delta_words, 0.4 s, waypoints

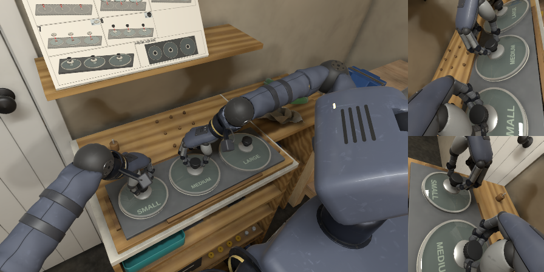R 4 586 514, 1 100 0, -99 1 14, 26, tips 15 25 124, 24 66 125, 6 65 125, -10 41 57, -21 40 53. L -141 586 424, 0 100 0, -39 0 -92, 26, tips 15 -26 124, 24 -67 126, 7 -66 125, -9 -41 58, -21 -41 53. Base. Camera 671, 4 68 73, 100 -5 0

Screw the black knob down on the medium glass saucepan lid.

R up 1 cw 48 close 15t502512497i499494498m499494498r499501499l500501498 L cw 40 close 15t501488497i499507498m500505498r499497498l500499498 B500500500
